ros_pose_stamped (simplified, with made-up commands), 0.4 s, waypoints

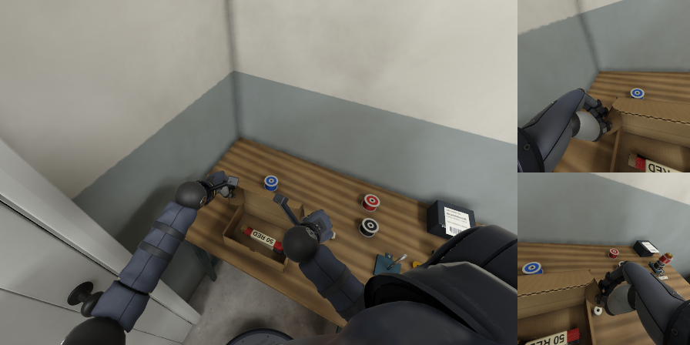R 359 -289 180, 39 -1 -92, 10 -99 5, 0, tips 18 39 124, 24 55 126, 6 48 123, -11 43 56, -22 42 51. L 552 -125 182, -5 -39 -92, -96 26 -5, 0, tips 18 -40 124, 23 -57 126, 5 -49 123, -10 -43 56, -22 -42 51. Base. Head -24 50. Camera 119 -30 803, 59 -26 -76, -41 -91 0
right_pose: {position: {x: 0.3590, y: -0.2892, z: 0.1801}, orientation: {x: 0.979, y: 0.052, z: 0.197, w: 0.015}}
right_gripper: {position: 0.0000}
right_thumb: {thumb_x: 0.0182, thumb_y: 0.0386, thumb_z: 0.1236}
right_index: {index_x: 0.0238, index_y: 0.0554, index_z: 0.1260}
right_middle: {middle_x: 0.0056, middle_y: 0.0477, middle_z: 0.1230}
right_ring: {ring_x: -0.0105, ring_y: 0.0433, ring_z: 0.0555}
right_little: {little_x: -0.0220, little_y: 0.0418, little_z: 0.0508}
left_pose: {position: {x: 0.5522, y: -0.1255, z: 0.1819}, orientation: {x: 0.592, y: -0.781, z: 0.142, w: 0.141}}
left_gripper: {position: 0.0000}
left_thumb: {thumb_x: 0.0179, thumb_y: -0.0399, thumb_z: 0.1239}
left_index: {index_x: 0.0229, index_y: -0.0570, index_z: 0.1265}
left_middle: {middle_x: 0.0052, middle_y: -0.0488, middle_z: 0.1229}
left_ring: {ring_x: -0.0104, ring_y: -0.0426, ring_z: 0.0556}
left_little: {little_x: -0.0220, little_y: -0.0422, little_z: 0.0510}
base: {forward: 0.0000, left: 0.0000, turn_left: 0.000}
head: {pan: -0.420, tilt: 0.872}

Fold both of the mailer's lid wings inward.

right_pose: {position: {x: 0.3635, y: -0.2860, z: 0.1802}, orientation: {x: 0.976, y: 0.085, z: 0.198, w: 0.017}}
right_gripper: {position: 0.0005}
right_thumb: {thumb_x: 0.0182, thumb_y: 0.0375, thumb_z: 0.1237}
right_index: {index_x: 0.0245, index_y: 0.0557, index_z: 0.1261}
right_middle: {middle_x: 0.0062, middle_y: 0.0480, middle_z: 0.1226}
right_ring: {ring_x: -0.0108, ring_y: 0.0437, ring_z: 0.0553}
right_little: {little_x: -0.0216, little_y: 0.0417, little_z: 0.0508}
left_pose: {position: {x: 0.5513, y: -0.1297, z: 0.1808}, orientation: {x: 0.560, y: -0.805, z: 0.141, w: 0.139}}
left_thumb: {thumb_x: 0.0178, thumb_y: -0.0389, thumb_z: 0.1239}
left_index: {index_x: 0.0229, index_y: -0.0581, index_z: 0.1265}
left_middle: {middle_x: 0.0053, middle_y: -0.0499, middle_z: 0.1230}
left_ring: {ring_x: -0.0106, ring_y: -0.0428, ring_z: 0.0553}
left_little: {little_x: -0.0216, little_y: -0.0422, little_z: 0.0509}
base: {forward: 0.0001, left: 0.0000, turn_left: 0.000}
